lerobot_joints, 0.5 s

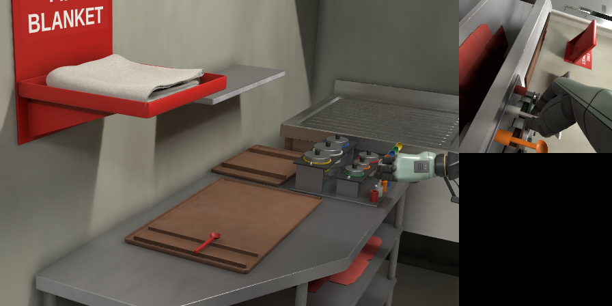R joints 6 5 108 73 -79 -136, 607 173 76, 82 47 -33, -45 88 12, 0, tips 20 44 149, 22 68 151, 8 54 76, -13 51 67. Torso joints 545. Base. Camera -1286 713 716, 95 -5 -30, -3 -100 5
{"j1.pos": 5.9, "j2.pos": 5.0, "j3.pos": 107.8, "j4.pos": 73.0, "j5.pos": -78.9, "j6.pos": -136.3, "grip.pos": 0, "thumb_x.pos": 20.0, "thumb_y.pos": 43.6, "thumb_z.pos": 148.9, "index_x.pos": 22.1, "index_y.pos": 68.3, "index_z.pos": 150.6, "middle_x.pos": 7.8, "middle_y.pos": 53.5, "middle_z.pos": 76.3, "ring_x.pos": -13.3, "ring_y.pos": 51.3, "ring_z.pos": 67.2, "t1.pos": 545.1, "forward.pos": 0.0, "left.pos": 0.0, "turn_left.pos": 0.0}

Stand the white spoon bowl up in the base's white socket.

{"j1.pos": 5.9, "j2.pos": 5.0, "j3.pos": 107.7, "j4.pos": 73.0, "j5.pos": -78.8, "j6.pos": -136.3, "grip.pos": 5, "thumb_x.pos": 20.0, "thumb_y.pos": 39.5, "thumb_z.pos": 148.9, "index_x.pos": 21.1, "index_y.pos": 73.7, "index_z.pos": 150.6, "middle_x.pos": 7.8, "middle_y.pos": 52.0, "middle_z.pos": 79.8, "ring_x.pos": -13.3, "ring_y.pos": 49.3, "ring_z.pos": 72.7, "t1.pos": 545.1, "forward.pos": -0.2, "left.pos": -0.1, "turn_left.pos": 0.0}
